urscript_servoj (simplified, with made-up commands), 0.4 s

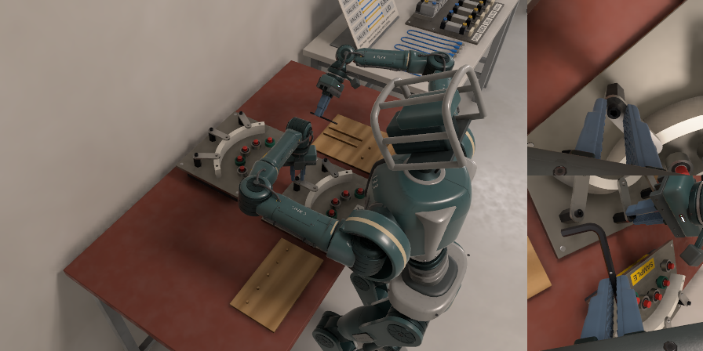R joints 108 66 -102 95 -42 72 24, 462 -229 179, 0 71 -71, 1 71 71, 6. L joints 95 9 -95 92 -85 86 -149, 418 -35 64, 0 0 -100, -78 -62 0, 19. Torso joints 381. Base. Camera -159 873 1239, 42 -53 -74, -80 -59 -3
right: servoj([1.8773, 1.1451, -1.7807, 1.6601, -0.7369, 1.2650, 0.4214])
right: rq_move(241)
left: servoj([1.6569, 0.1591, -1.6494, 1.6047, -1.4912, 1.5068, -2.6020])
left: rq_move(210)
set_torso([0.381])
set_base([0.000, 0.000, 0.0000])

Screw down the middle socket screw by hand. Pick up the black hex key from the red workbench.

right: servoj([1.8782, 1.1453, -1.7803, 1.6602, -0.7365, 1.2656, 0.4220])
right: rq_move(255)
left: servoj([1.6905, 0.1554, -1.6855, 1.6023, -1.4584, 1.4763, -1.6463])
set_base([0.000, 0.000, -0.0001])
